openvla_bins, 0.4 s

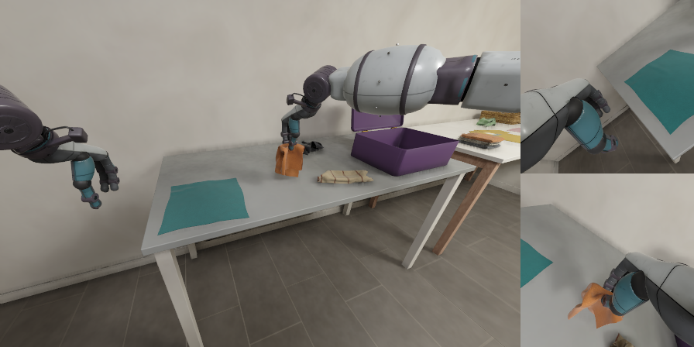R 118 -110 737, 0 88 47, -34 -44 83, 0, tips 22 51 151, 30 71 154, 7 69 154. L -414 50 494, -1 88 47, 22 46 -86, 56, tips 21 -20 153, 30 -96 155, 5 -96 155. Base. Head -16 28. Camera 1209, 0 -88 -47

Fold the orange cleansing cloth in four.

128 128 128 128 128 128 0 128 128 128 128 128 128 128 128 128 128 128 128 128 128 128 120 128 128 128 128 128 128 128 128 128 128 128 128 128 128
